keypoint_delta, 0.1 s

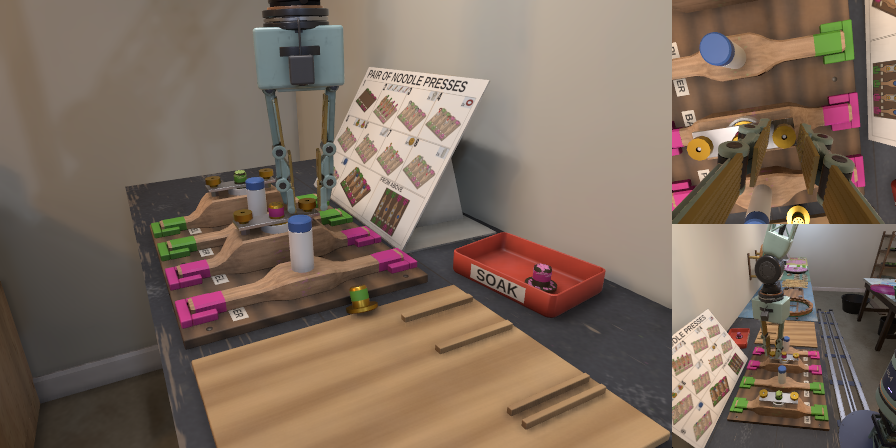R -54 232 708, 0 100 0, 99 0 14, 35. Camera 329, -1 37 93, 100 3 0

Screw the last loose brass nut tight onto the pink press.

R500500500519500503481500497
